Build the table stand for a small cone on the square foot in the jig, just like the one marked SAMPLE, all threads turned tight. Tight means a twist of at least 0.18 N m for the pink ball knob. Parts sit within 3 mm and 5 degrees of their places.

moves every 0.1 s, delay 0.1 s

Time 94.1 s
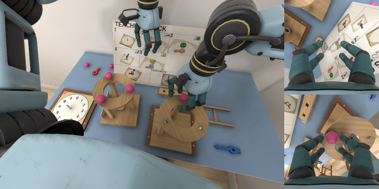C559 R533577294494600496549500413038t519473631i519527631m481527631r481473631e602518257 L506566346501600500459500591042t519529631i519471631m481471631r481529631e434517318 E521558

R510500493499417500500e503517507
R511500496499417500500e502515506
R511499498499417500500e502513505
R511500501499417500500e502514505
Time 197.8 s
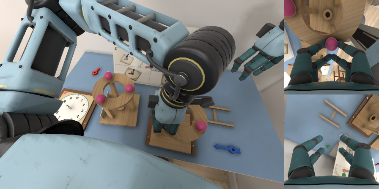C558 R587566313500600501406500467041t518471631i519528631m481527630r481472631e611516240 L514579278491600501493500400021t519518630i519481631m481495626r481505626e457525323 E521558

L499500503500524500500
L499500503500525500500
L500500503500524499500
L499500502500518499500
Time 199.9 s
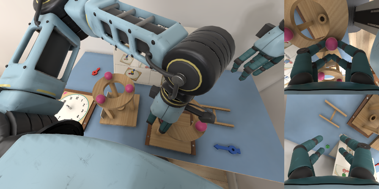C558 R587566313500600501406500467041t518471631i519528631m481527630r481472631e611516240 L514579280493600504450500414022t519519630i519481631m481495626r481505626e458528323 E521558

L498500497500487500500
L498499497500486500500t500481493i501531485m500517490r500483490
Lt500493498i500511496m500506497r500494497
L498499499500494500500t501501500i500499500m500499500r500501500
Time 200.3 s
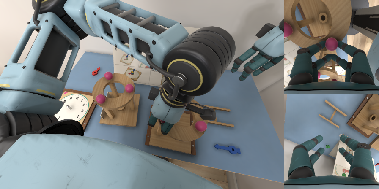C558 R587566313500600501406500467041t518471631i519528631m481527630r481472631e611516240 L514579279492600503461500408022t519519630i519481631m481495626r481505626e458528323 E521558

L498499499500497500500t501503500i500497500m500497500r500503500
Lt500505500i500495500m500495500r500505500
L499499499t500510501i500491500m500484503r500515503
L499499499500499500500t499508501m500483504r500517504
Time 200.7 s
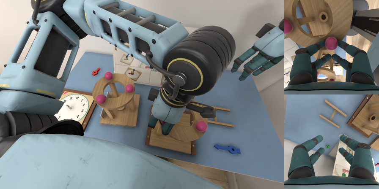C558 R587566313500600501406500467041t518471631i519528631m481527630r481472631e611516240 L514579279492600503465500406030t519523630i519477631m481491627r481509627e458527323 E521558

Lt500503500i500496500m500485503r500515503
Lm500491502r500510502
L499499500t500499500i500501500m500495501
Lm500497501
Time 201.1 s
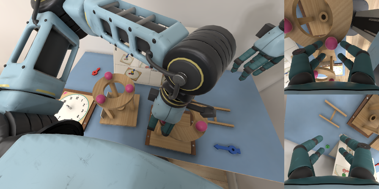C558 R587566313500600501406500467041t518471631i519528631m481527630r481472631e611516240 L514579279492600503465500406041t519528631i519471631m481474631r481526631e458527323 E521558

Lm500498500
Lr500501500
hold
hold
L498500499
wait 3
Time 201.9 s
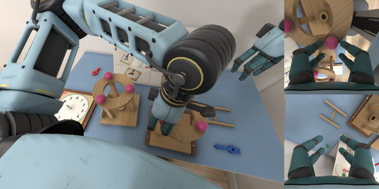C558 R587566313500600501406500467041t518471631i519528631m481527630r481472631e611516240 L514579279492600503465500406040t519528631i519472631m481472631r481528631e457527323 E521558

L499488500t500506500i500494500m500494500r500506500
L498475501t500510500i500490500m500490500r500510500
L494461506i500491500
L488455514e478483496
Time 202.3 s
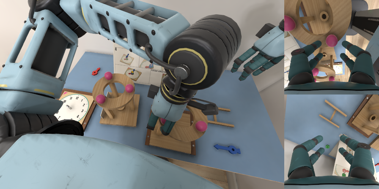C558 R587566313500600501406500467041t518471631i519528631m481527630r481472631e611516240 L514575279492600503465500406052t519535631i519466631m481467631r481533631e457526323 E521558

L479456526m500497500r500503500e462480494
L472462535e452484494
L472470536e453487493
L476478531e461489493
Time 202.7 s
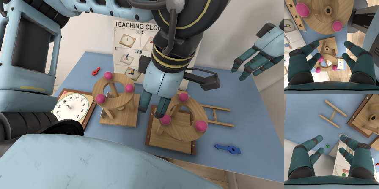C558 R587566313500600501406500467041t518471631i519528631m481527630r481472631e611516241 L508561287492600503465500406059t519538631i519462631m481463631r481537631e448521322 E521558

L485487521e475492494
L492493511
hold
hold
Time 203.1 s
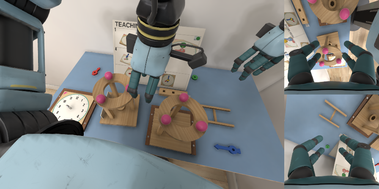C558 R587566313500600501406500467041t518471631i519528631m481527630r481472631e611516240 L504557294492600503465500406059t519538631i519462631m481463631r481537631e439518320 E521558

hold
hold
hold
hold
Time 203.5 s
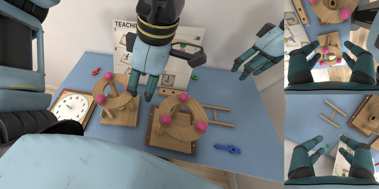C558 R587566313500600501406500467041t518471631i519528631m481527630r481472631e611516240 L503557294492600503465500406059t519538631i519462631m481463631r481537631e438518320 E521558

hold
hold
hold
hold
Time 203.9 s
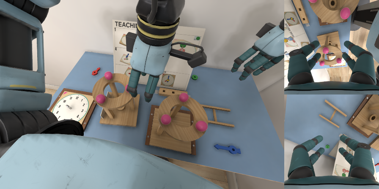C558 R587566313500600501406500467041t518471631i519528631m481527630r481472631e611516240 L503557294492600503465500406059t519538631i519462631m481463631r481537631e438518320 E521558

done
